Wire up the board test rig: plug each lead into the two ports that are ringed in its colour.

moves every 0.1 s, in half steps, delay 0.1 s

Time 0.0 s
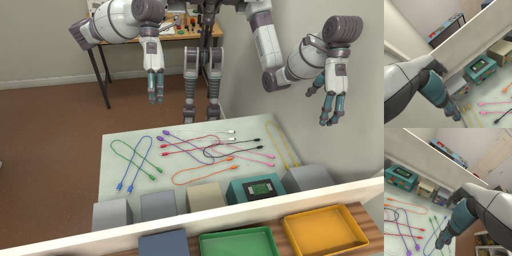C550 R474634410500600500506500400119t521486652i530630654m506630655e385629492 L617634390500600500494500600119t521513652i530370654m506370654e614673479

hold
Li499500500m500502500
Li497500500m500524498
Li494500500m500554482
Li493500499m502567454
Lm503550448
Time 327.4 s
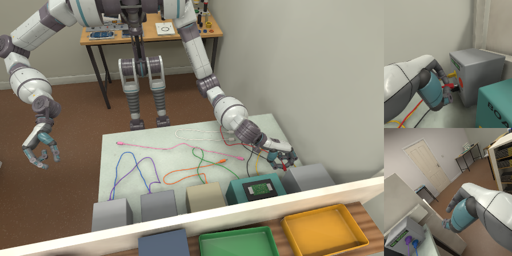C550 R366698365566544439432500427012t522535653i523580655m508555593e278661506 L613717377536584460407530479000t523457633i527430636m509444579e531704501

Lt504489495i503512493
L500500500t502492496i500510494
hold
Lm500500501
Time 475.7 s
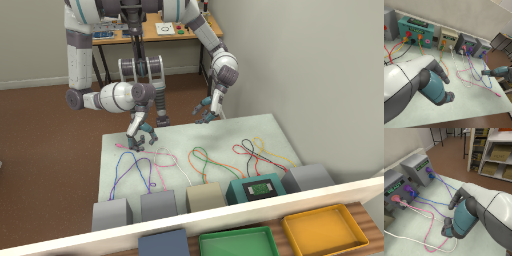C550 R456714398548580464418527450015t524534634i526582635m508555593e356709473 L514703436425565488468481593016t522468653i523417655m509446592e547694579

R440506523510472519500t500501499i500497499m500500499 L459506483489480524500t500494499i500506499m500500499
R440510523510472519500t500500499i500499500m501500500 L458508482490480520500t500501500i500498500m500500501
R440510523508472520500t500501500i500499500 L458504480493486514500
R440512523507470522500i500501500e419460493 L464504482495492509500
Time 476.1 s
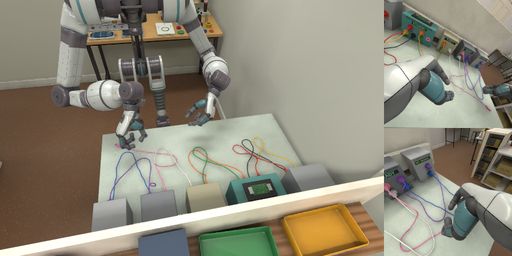C550 R443716403543588478426521436013t524534633i526580635m508555593e340704471 L505703432418551473459481589009t522464653i523421654m509446592e531702582

R442512523505470521500i500501500e419456493 L478504490
R442510523503470520500e421454494 L493502495
R442514525503470520500
R444516524500468522500
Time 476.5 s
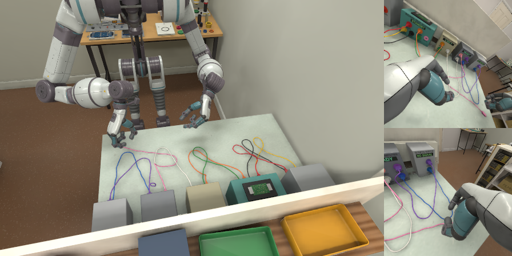C550 R431719409533594489438513422013t524535633i526581635m509555593e325696471 L500704429417547469456481588013t521465653i523418654m509446593e525705581

R444520524500468522500
R447528523499468521500
R449534523497470520500
R454538521496474516500e442454512
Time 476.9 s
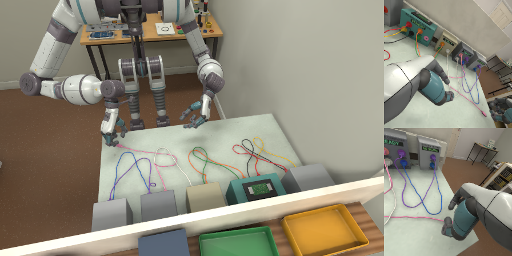C550 R419723414521598495456505410013t524535633i526581635m509555593e310686472 L500704429417547469456481588013t521466653i523418654m509446593e525705581

R461538518498484510500e454464515
R472532511e469476514
R485520505500498500500
hold
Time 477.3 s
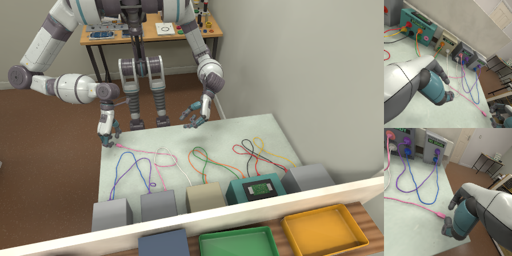C550 R411730417513599495467500406013t524535633i526581635m509555593e300679475 L500704429417547469457481588013t521466653i523418654m509446593e525705581

R500502500
hold
hold
R506500496500498500500
R512500492500494500500
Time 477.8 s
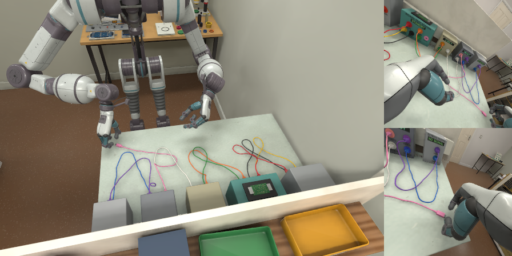C550 R410732418513599495468500405013t524535633i526581635m509555593e299679475 L500704429417547469457481588013t521466653i523418654m509446593e525705581

hold
L500500500
hold
hold
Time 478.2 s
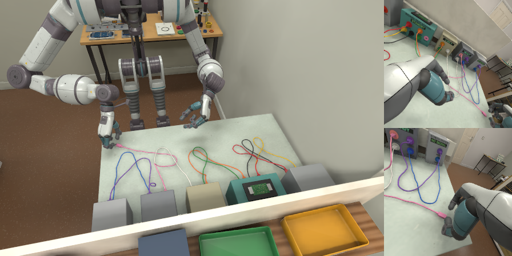C550 R412732416513599496470500405013t524535633i526581635m509555593e300679474 L500704429417547469457481588013t521466653i523418654m509446593e525705581

R500502500
R502502501
hold
hold
hold
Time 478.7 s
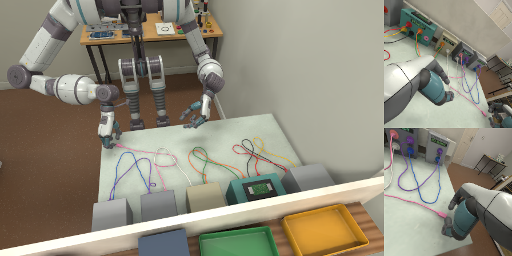C550 R412732417514599496470500405013t524535633i526581635m509555593e300679475 L500704429417547469457481588013t521466653i523418654m509446593e525705581

R492500504500504500500
R486498508500506500500
hold
hold
R500500500
